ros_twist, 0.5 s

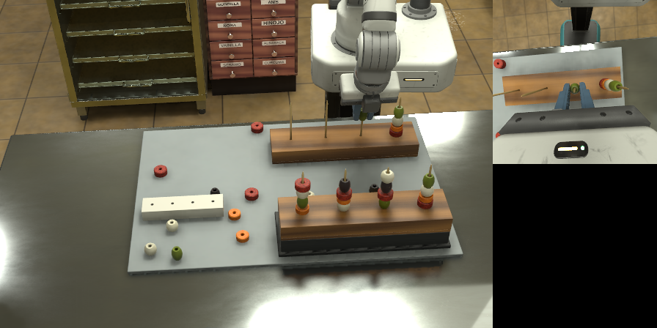R 419 -27 1003, -37 -3 -93, -9 100 0, 18. Camera 1651 -162 1930, -75 -7 -65, -6 100 -4

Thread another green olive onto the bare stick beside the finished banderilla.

twist: {linear: {x: 0.001, y: 0.000, z: -0.071}, angular: {x: 0.00, y: 0.00, z: 0.00}}
gripper: {position: 0.016}
